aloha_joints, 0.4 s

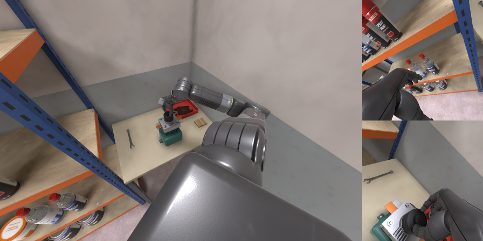R joints -23 63 28 124 50 -75 34, 354 -449 244, -1 1 -100, 97 -25 -1, 18, tips 16 26 125, 16 72 125, 7 45 63, -10 42 56, -22 42 51. L joints -11 6 -3 136 5 -88 3, 328 198 143, 0 0 -100, -100 8 0, 96, tips 15 12 123, 21 -106 124, 4 -106 125, -13 -107 122, -28 -104 102. Torso joints 384. Base. Head -58 47. Camera 30 -69 715, 36 -57 -74, -85 -53 0
[-0.187, 0.112, -0.056, 2.374, 0.085, -1.528, 0.053, 1.00, 0.015, 0.012, 0.123, 0.021, -0.106, 0.124, 0.004, -0.106, 0.125, -0.013, -0.107, 0.122, -0.028, -0.104, 0.102, -0.399, 1.092, 0.481, 2.167, 0.871, -1.309, 0.597, 0.18, 0.016, 0.026, 0.125, 0.016, 0.072, 0.125, 0.007, 0.045, 0.063, -0.010, 0.042, 0.056, -0.022, 0.042, 0.051, 0.384, 0.000, 0.000, 0.000, -1.013, 0.827]

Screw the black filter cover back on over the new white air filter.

[-0.189, 0.112, -0.058, 2.371, 0.083, -1.524, 0.053, 1.00, 0.015, 0.012, 0.123, 0.021, -0.106, 0.124, 0.004, -0.106, 0.125, -0.013, -0.107, 0.122, -0.028, -0.104, 0.102, -0.386, 1.184, 0.495, 1.845, 1.604, -1.199, -0.596, 0.03, 0.014, 0.027, 0.124, 0.016, 0.063, 0.124, 0.007, 0.044, 0.063, -0.010, 0.042, 0.056, -0.021, 0.041, 0.052, 0.385, 0.000, 0.000, -0.001, -1.012, 0.826]
